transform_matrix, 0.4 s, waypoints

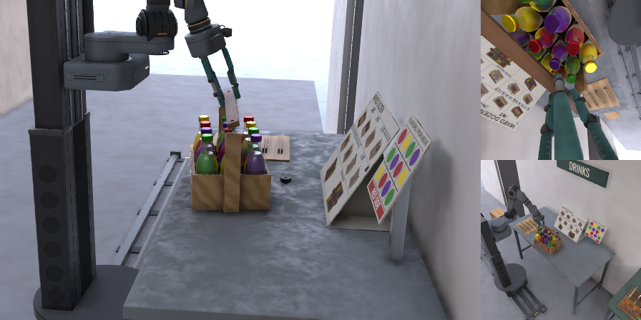R 459 -198 250, 35 9 -93, -92 -13 -36, 44. Base. Camera 682 -1989 660, -9 95 -31, 99 11 3
matrix: 0.157 -0.923 0.351 0.459 -0.987 -0.133 0.093 -0.198 -0.039 -0.361 -0.932 0.250; gripper: 0.044
base: 0.000 0.000 0.000

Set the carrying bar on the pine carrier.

matrix: 0.170 -0.922 0.349 0.458 -0.985 -0.148 0.090 -0.204 -0.031 -0.359 -0.933 0.247; gripper: 0.035
